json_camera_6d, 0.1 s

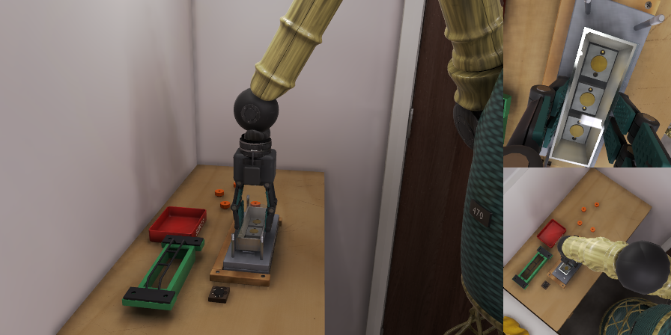R 5 106 920, -1 94 33, 99 6 -13, 49. Camera 1364, 1 -94 -34
{"arm": {"position": [0.005, 0.106, 0.920], "rotation": [0.145, -0.328, 0.934, 0.989, 0.061, -0.132], "gripper": 0.049}}

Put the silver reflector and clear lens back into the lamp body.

{"arm": {"position": [0.005, 0.111, 0.921], "rotation": [0.145, -0.328, 0.934, 0.989, 0.061, -0.132], "gripper": 0.044}}
